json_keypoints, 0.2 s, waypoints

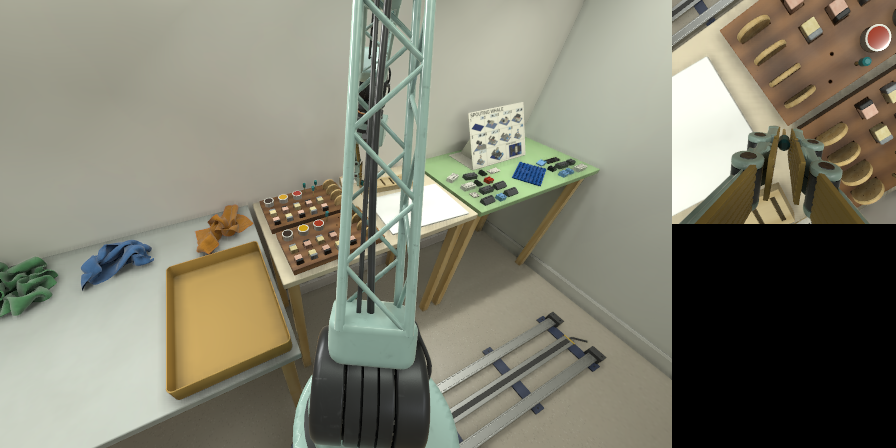R 285 -709 174, 2 -2 -100, 99 14 2, 12. Base. Camera 15 134 738, 31 -68 -67, -91 -41 0
{"arm": {"points": [283.0, -706.6, 293.7, 269.4, -711.4, 173.5, 301.4, -706.9, 174.0]}, "base": [0.0, 0.0, 0.000]}

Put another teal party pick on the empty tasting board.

{"arm": {"points": [307.1, -646.3, 282.7, 294.5, -648.6, 162.4, 324.8, -644.3, 163.1]}}
